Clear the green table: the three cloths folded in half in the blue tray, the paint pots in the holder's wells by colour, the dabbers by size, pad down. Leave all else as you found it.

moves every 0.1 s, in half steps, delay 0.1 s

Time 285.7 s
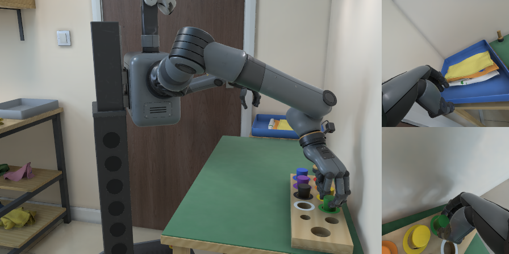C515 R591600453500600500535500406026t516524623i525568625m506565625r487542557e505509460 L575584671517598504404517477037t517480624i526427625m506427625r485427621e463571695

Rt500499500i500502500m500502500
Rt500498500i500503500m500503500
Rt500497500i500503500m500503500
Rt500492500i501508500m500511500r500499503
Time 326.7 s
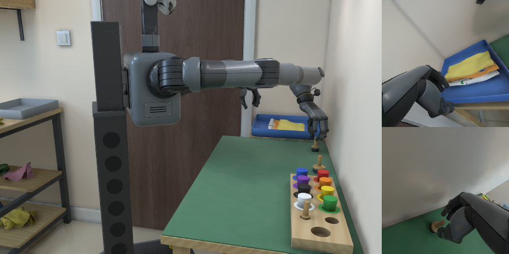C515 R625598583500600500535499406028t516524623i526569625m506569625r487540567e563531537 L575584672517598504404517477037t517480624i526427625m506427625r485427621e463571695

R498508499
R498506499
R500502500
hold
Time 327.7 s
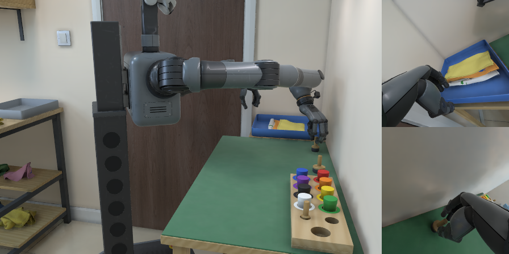C515 R625600583501600500535500406020t517529623i525565625m506567624r487540565e563532537 L575584671517598504404517477037t517480624i526427625m506427625r485427621e463571695

Rt500502501i500495500m500496501
Rm500496500
Rt500504500i499494500m500495500
Rt500505500i500495500m500495500
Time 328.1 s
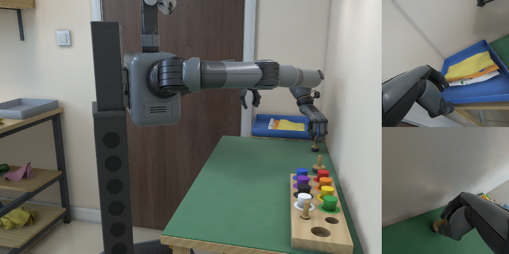C515 R625600583501600500535499406014t517531624i525560625m506563625r487540567e563532537 L575584671517598504404517477037t517480624i526427625m506427625r485427621e463571695

Rt499505500i499495500m500495500
Rt499500500i500499500m500495500
Rm500495500
Rm500495500
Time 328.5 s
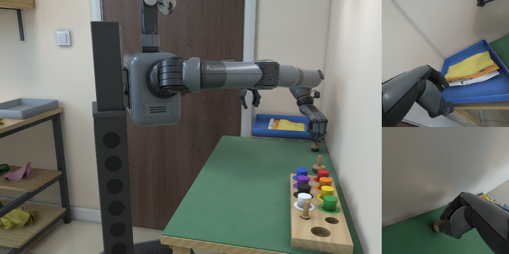C515 R625600583501600500535499406008t516533624i524557625m506557625r487540567e563532537 L575584671517598504404517477037t517480624i526427625m506427625r485427621e463571695

Rt501506499i500497499m500499499r500500499
Rt501510498i500495499r500500497
Rt501507498i500496499
Rr500500497
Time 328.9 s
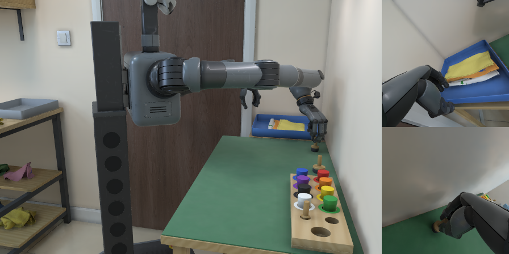C515 R625600583501600500535499406005t516535624i524557625m506556624r487540565e563532537 L575584671517598504404517477037t517480624i526427625m506427625r485427621e463571695

Rt501505499i500495498m500498499r500500497
Rt501506499r500500497
Rr500500497
Rr500501498
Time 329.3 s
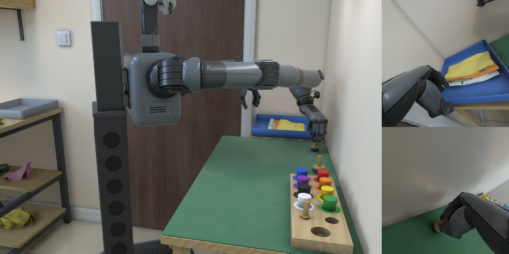C515 R625600583501600500535499406005t516535624i524557625m506555624r487540562e563532537 L575584671517598504404517477037t517480624i526427625m506427625r485427621e463571695

hold
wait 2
R500494500
R498488499
R498476499
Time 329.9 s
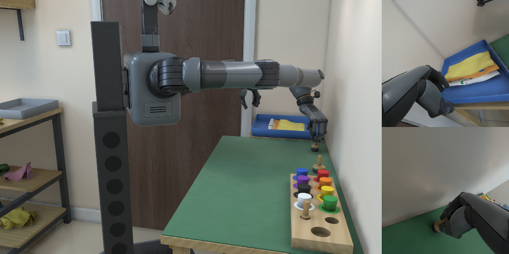C515 R625600583501600500535499406005t516535624i524557625m506555624r487541560e563532537 L575584671517598504404517477037t517480624i526427625m506427625r485427621e463571695

R498466499
R498454499
R498446499
R496436494
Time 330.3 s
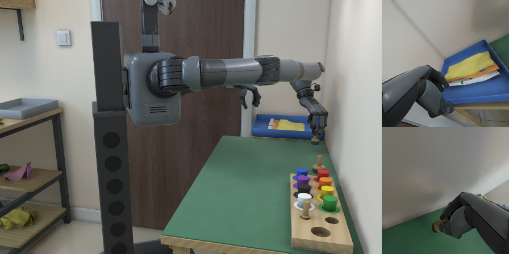C515 R625593582501600500535499406005t516535624i524557625m506555624r487541560e564529536 L575584671517598504404517477037t517480624i526427625m506427625r485427621e463571695

R492434479
R483456449
R479486420
R478500407i500495498r500500499
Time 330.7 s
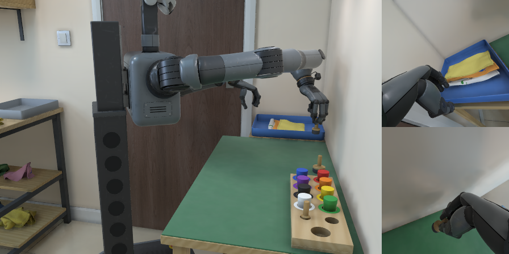C515 R622580575501600500535499406005t516535624i524557625m506555624r487541560e564522528 L575584672517598504404517477037t517480624i526427625m506427625r485427621e463571695

R477502404t502507498r500501499
R476502406t502508497i499494498r500501498
R475500408r500501498
R475500408498502499500m500498499
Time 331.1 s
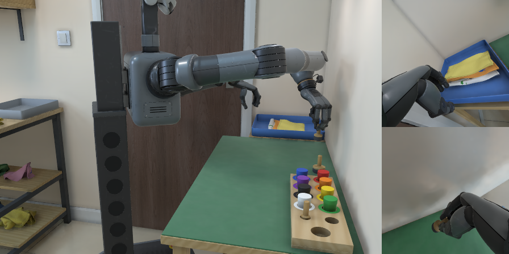C515 R618581557501600500535500406005t516535624i524557625m506555624r487542559e560519507 L575584671517598504404517477037t517480624i526427625m506427625r485427621e463571695

R476502406t501508498
R478502407
R476502406
R476500406
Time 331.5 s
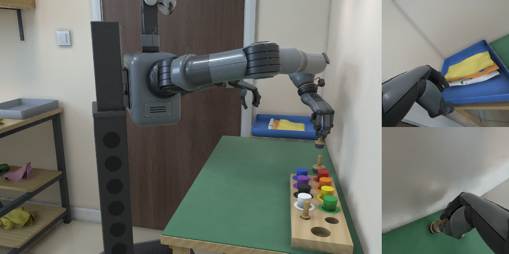C515 R612581534502600499535499406004t516535623i524557625m506555624r486543557e552517490 L575584671517598504404517477037t517480624i526427625m506427625r485427621e463571695

R476500406
R477500409
R477502409
R475502408498500499500
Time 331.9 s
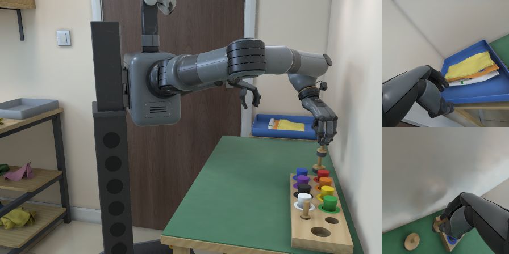C515 R607582514501600500535499406004t516535623i524557625m506555624r486543557e539515475 L575584671517598504404517477037t517480624i526427625m506427625r485427621e463571695

R476500406
R476500406
R476502406500502500500
R475502408
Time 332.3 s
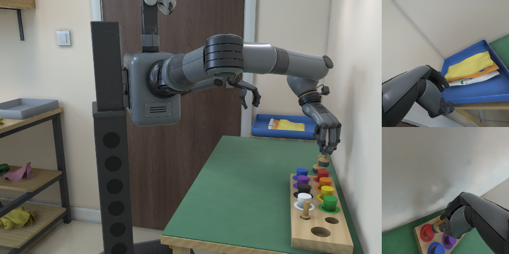C515 R601582494502600499535498406004t516535623i524557625m506555624r486543557e525512466 L575584671517598504404517477037t517480624i526427625m506427625r485427621e463571695

R477500409
R476500406498500499500
R476500406
R476502411
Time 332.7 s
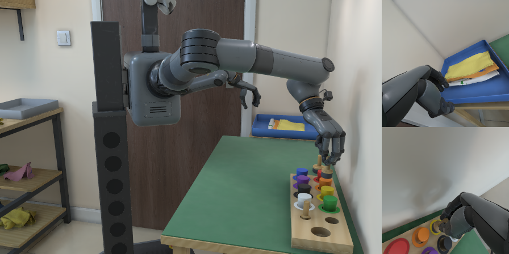C515 R597582476502600499534498406004t516535623i524557625m506555624r486543557e510509461 L575584671517598504404517477037t517480624i526427625m506427625r485427621e463571695

R479502414e449500491
R479500419e455502493
R481500426501502498500
R480500432
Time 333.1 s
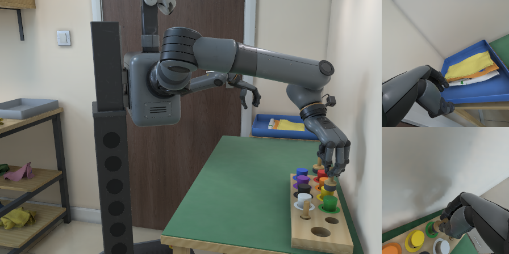C515 R592582457502600499534498406004t516535623i524557625m506555624r486543557e499508459 L575584671517598504404517477037t517480624i526427625m506427625r485427621e463571695

R484502438
R488510449498500499500
R491518461
R494526475
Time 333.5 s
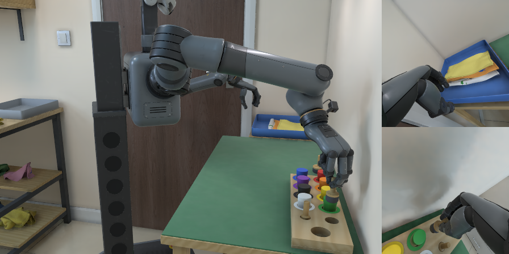C515 R588584442503600499533498406004t516535623i524557625m506555624r486543557e494507459 L575584671517598504404517477037t517480624i526427625m506427625r485427621e463571695

R497532488
R500530496
R500522500
R500514500
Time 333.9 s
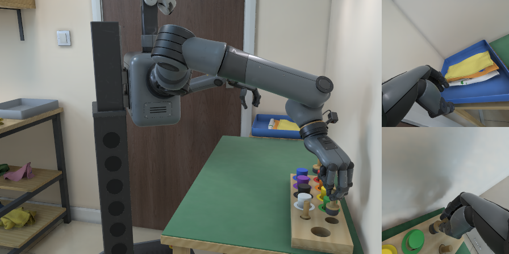C515 R588590440503600498533497406004t516535623i524557625m506555624r486543557e495507459 L575584671517598504404517477037t517480624i526427625m506427625r485427621e463571695

R500510500
Ri499493498m500499500r500500499
hold
hold
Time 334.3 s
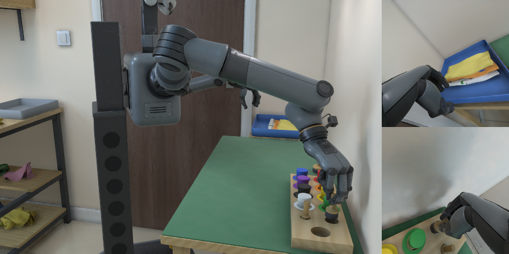C515 R588592440503600498533497406004t516535623i524557625m506555624r486543557e496508459 L575584671517598504404517477037t517480624i526427625m506427625r485427621e463571695

R500500500t502505499i500494498m500499500r500500501
R500502500498500499500
R499504502r500499502
R501504503498500499500
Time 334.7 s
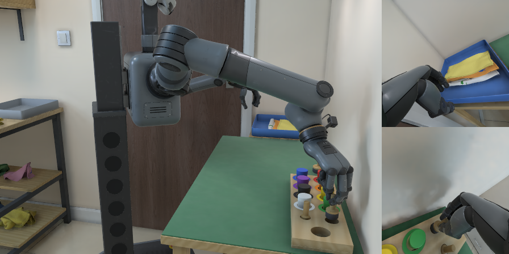C515 R588593440503600498533497406005t516535624i524557625m506555625r486543557e496508459 L575584671517598504404517477037t517480624i526427625m506427625r485427621e463571695

R502502501496500498500
R500502500
R499502502
R500504500
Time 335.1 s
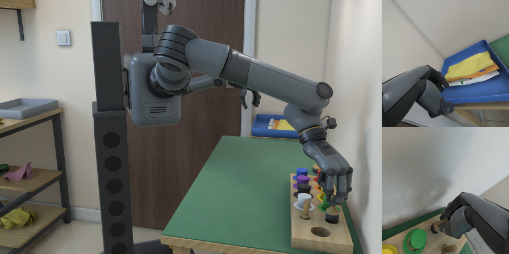C515 R588593440504600496533495406005t517534624i524556625m506555625r487542558e496508459 L575584671517598504404517477037t517480624i526427625m506427625r485427621e463571695

hold
R500502500
R500502500
R500504500
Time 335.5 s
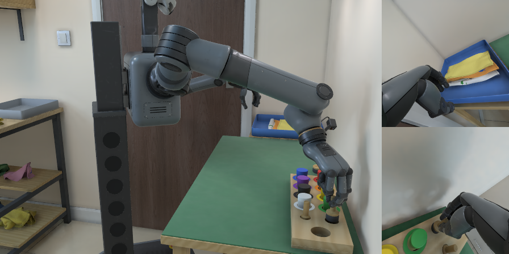C515 R588594440504600496533495406005t517534624i524556625m506555625r487542558e497508459 L575584671517598504404517477037t517480624i526427625m506427625r485427621e463571695

R500504500
R500504500
R500504500
R500504500
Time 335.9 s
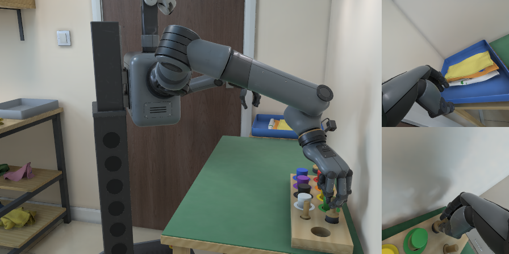C515 R588595440504600496533495406005t517534624i524556625m506555625r487542558e497508459 L575584671517598504404517477037t517480624i526427625m506427625r485427621e463571695

hold
hold
hold
R499502502
R499506502
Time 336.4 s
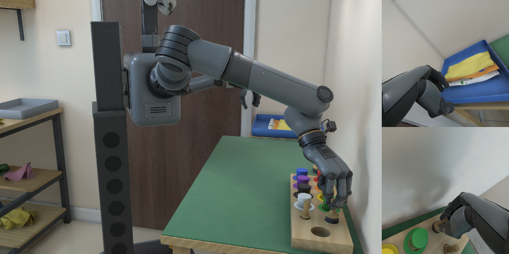C515 R588595440504600496533495406005t517534624i524556625m506555625r487542559e498508459 L575584671517598504404517477037t517480624i526427625m506427625r485427621e463571695

R500508500
R500508500
R500508500
R500508500
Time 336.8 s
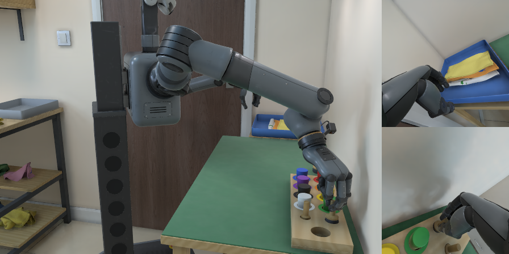C515 R588597440504600496533495406005t517534624i524556625m506555625r487542559e498508459 L575584671517598504404517477037t517480624i526427625m506427625r485427621e463571695

R500506500
R500504500
R500504500
hold
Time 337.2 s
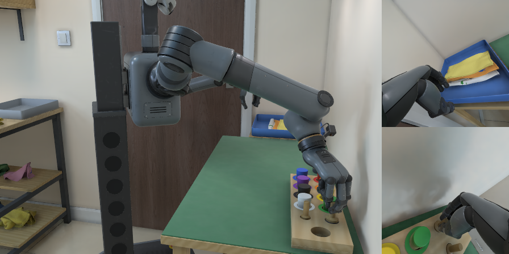C515 R588598440504600496533495406005t517534624i524556625m506555625r487542559e499508459 L575584671517598504404517477037t517480624i526427625m506427625r485427621e463571695

hold
hold
Rt500503499i500497499
Rt500501500i500499500
Rt500499500i500501500m500501500
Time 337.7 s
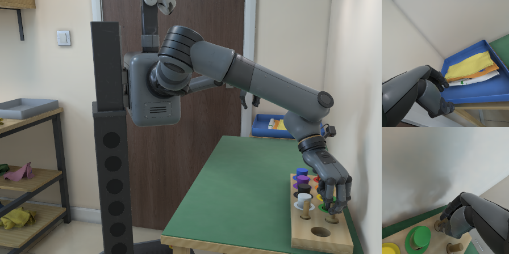C515 R588599440504600496533495406005t517534624i524556625m506555625r487542559e499508459 L575584671517598504404517477037t517480624i526427625m506427625r485427621e463571695

Rt500498500i500502500m500502500
Rt500498500i500502500m500503500
Rt500497500i500503500m500504500
Rt501493500i501509500m500510500r500499503
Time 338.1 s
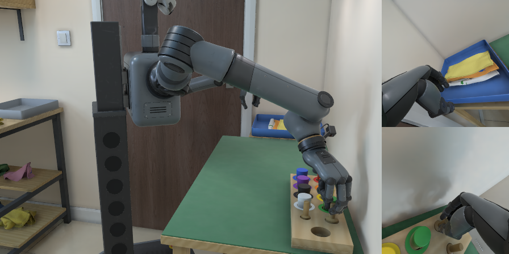C515 R588598440504600496533495406009t516532624i525559625m506557625r487542559e499508459 L575584671517598504404517477037t517480624i526427625m506427625r485427621e463571695

Rt501492500i501510500m500511500r500499505
Rt500495500r500499506
Rr500500505
Rr500500503
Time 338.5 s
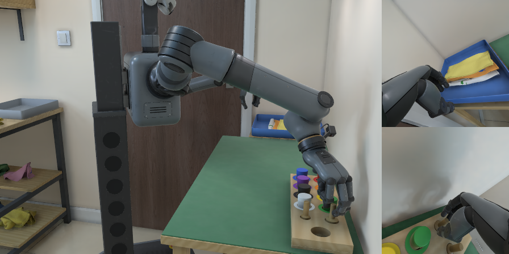C515 R588598440504600496533495406027t517525624i525568625m506568625r487540563e499508459 L575584671517598504404517477037t517480624i526427625m506427625r485427621e463571695

hold
Rr500500501
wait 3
R500494500
R499486502
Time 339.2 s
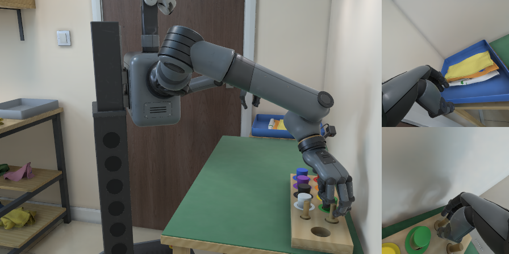C515 R588598440504600496533495406028t516524624i526569625m506569625r487540567e499508459 L575584671517598504404517477037t517480624i526427625m506427625r485427621e463571695

R497472501
R499462502
R502452510
R505452522
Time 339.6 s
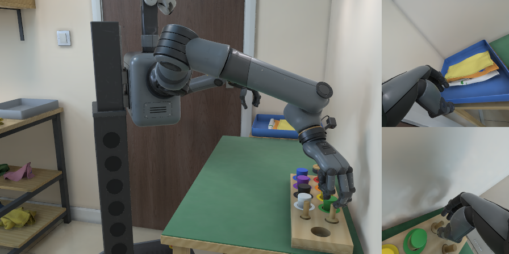C515 R588592440504600496533495406028t516524624i526569625m506569625r487540567e497507459 L575584671517598504404517477037t517480624i526427625m506427625r485427621e463571695

R513470550
R520492579502498501500
R525502592
R525506597501500503500
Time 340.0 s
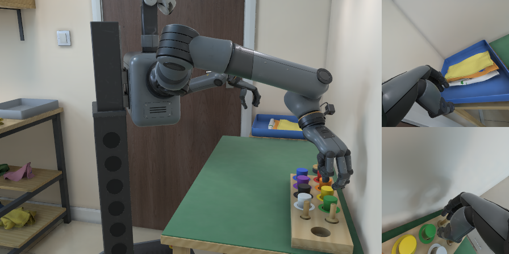C515 R591587453504600497534495406028t516525624i526569625m506569625r487540567e498507459 L575584671517598504404517477037t517480624i526427625m506427625r485427621e463571695

R526506599
R526504599
R525504597502498501500
R525506597
